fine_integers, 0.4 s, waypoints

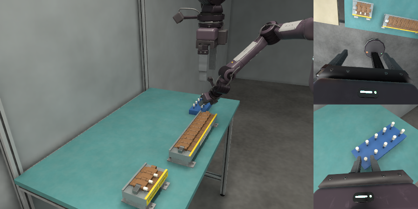R 599 -403 78, 56 -43 -71, -61 -79 -1, 27. L 438 265 481, 0 0 -100, 0 -100 0, 110. Base. Camera 293 945 684, 38 -83 -41, -92 -40 -3
59855,-40268,7839,25563,-8703,10581,2712,43770,26480,48120,31413,0,-30,11000,0,0,0

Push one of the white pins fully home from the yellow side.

59845,-40127,6092,25553,-8769,10561,12,43807,26480,48107,31408,0,-17,11000,33,41,3
